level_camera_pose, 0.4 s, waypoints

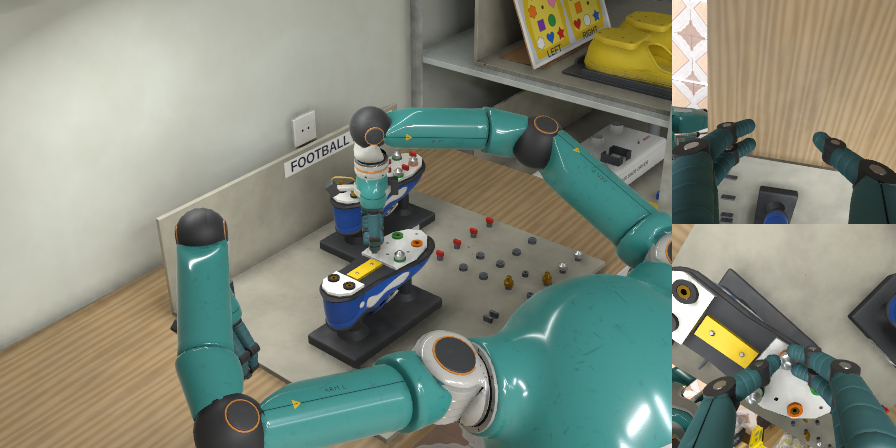R 23 906 1488, 0 100 5, -2 -5 100, 8, tips 0 -12 145, 12 11 147, -12 15 147. L -220 900 1138, 1 100 1, -82 0 58, 62, tips 0 40 145, 12 -39 146, -12 -39 147. Base. Camera 1076, -3 50 86, 100 5 0
R506727622500600505498495600008t500500500i500500500m500500500 L445725534501600501418500558062t500500500i500500500m500500500 B500500500

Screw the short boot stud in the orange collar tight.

R507726623499600505461495592018t500494500i500506500m500505500 L445725534501600501418500558063
